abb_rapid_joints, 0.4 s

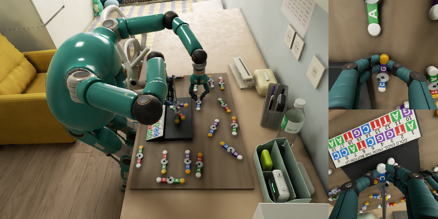R joints 108 61 -72 133 87 -88 24, 383 -104 875, 11 1 -99, 29 96 4, 10, tips 0 -16 146, 12 12 146, -12 10 146. L joints 112 41 -90 84 -82 70 62, 530 24 779, -4 -9 -99, 100 -7 -3, 11, tips 0 15 145, 12 -14 146, -12 -12 146. Torso joints 391. Base. Camera 498 -885 1588, -13 71 -69, 99 6 -13
T_ROB_R: MoveAbsJ [107.6,61.0,-71.6,133.1,87.4,-88.2,23.8], vmax, fine, tool0;
T_ROB_R: g_MoveTo 10.4;
T_ROB_R: Set_thumb [0.0,-16.5,145.5];
T_ROB_R: Set_index [11.5,11.7,146.0];
T_ROB_R: Set_middle [-11.5,10.5,146.0];
T_ROB_L: MoveAbsJ [111.5,40.7,-90.4,84.5,-82.2,69.8,61.9], vmax, fine, tool0;
T_ROB_L: g_MoveTo 11.2;
T_ROB_L: Set_thumb [0.0,15.2,145.0];
T_ROB_L: Set_index [11.5,-13.8,146.2];
T_ROB_L: Set_middle [-11.5,-12.4,146.2];
Set_torso [391.3];
Set_base [0.0,0.0,0.0];

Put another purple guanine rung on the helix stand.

T_ROB_R: MoveAbsJ [103.2,59.1,-74.9,132.7,80.4,-86.4,26.1], vmax, fine, tool0;
T_ROB_R: g_MoveTo 0.0;
T_ROB_R: Set_thumb [0.0,-0.4,139.2];
T_ROB_R: Set_index [11.5,-0.3,141.1];
T_ROB_R: Set_middle [-11.5,-1.5,141.0];
T_ROB_L: MoveAbsJ [111.5,40.7,-90.4,84.4,-82.1,69.8,61.8], vmax, fine, tool0;
T_ROB_L: g_MoveTo 0.1;
T_ROB_L: Set_thumb [0.0,-0.9,138.5];
T_ROB_L: Set_index [11.5,-2.0,141.6];
T_ROB_L: Set_middle [-11.5,-1.9,141.6];
